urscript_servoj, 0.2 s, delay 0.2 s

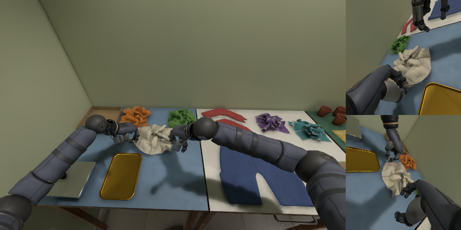R joints 57 32 -73 110 43 -66 35, 500 -21 103, 0 0 -100, 77 64 0, 45, tips 15 17 124, 24 77 125, 6 77 125, -10 40 66, -22 39 59. L joints 30 40 -33 98 56 -66 -12, 553 204 59, 0 0 -100, -75 67 0, 0, tips 16 -44 122, 23 -57 125, 5 -54 124, -10 -43 55, -22 -42 51. Torso joints 718. Base. Head 0 43. Camera 133 1 634, 73 1 -68, 1 -100 0
servoj([0.9997, 0.5670, -1.2720, 1.9233, 0.7584, -1.1589, 0.6108]) # right
rq_move(135) # right
set_thumb([0.015, 0.017, 0.124]) # right
set_index([0.024, 0.077, 0.125]) # right
set_middle([0.006, 0.077, 0.125]) # right
set_ring([-0.010, 0.040, 0.066]) # right
set_little([-0.022, 0.039, 0.059]) # right
servoj([0.5238, 0.6932, -0.5676, 1.7079, 0.9831, -1.1555, -0.2084]) # left
rq_move(255) # left
set_thumb([0.016, -0.044, 0.122]) # left
set_index([0.023, -0.057, 0.125]) # left
set_middle([0.005, -0.054, 0.124]) # left
set_ring([-0.010, -0.043, 0.055]) # left
set_little([-0.022, -0.042, 0.051]) # left
set_torso([0.718])
set_base([0.000, 0.000, 0.0000])
set_head([0.0085, 0.7537])

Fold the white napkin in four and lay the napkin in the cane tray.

rq_move(134) # right
set_thumb([0.015, 0.017, 0.125]) # right
set_middle([0.006, 0.077, 0.126]) # right
set_little([-0.021, 0.039, 0.060]) # right
servoj([0.5064, 0.7448, -0.5398, 1.6767, 1.0738, -1.1348, -0.3170]) # left
set_thumb([0.017, -0.058, 0.116]) # left
set_index([0.022, -0.050, 0.122]) # left
set_middle([0.006, -0.047, 0.121]) # left
set_ring([-0.010, -0.044, 0.055]) # left
set_little([-0.022, -0.042, 0.050]) # left
set_base([0.000, 0.000, -0.0001])
